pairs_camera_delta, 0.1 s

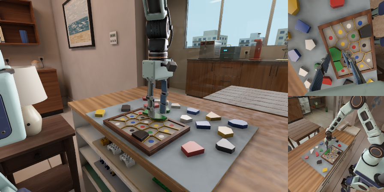R 51 51 557, 2 96 29, -76 20 -62, 50. Base. Camera 271, -2 -96 -29

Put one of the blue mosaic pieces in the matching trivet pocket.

position x=+28 y=-5 z=-9 rotation rx=+0.2 ry=+8.6 rz=+2.5 grip=+6 | base forward=+0 left=+0 turn_left=+0.0
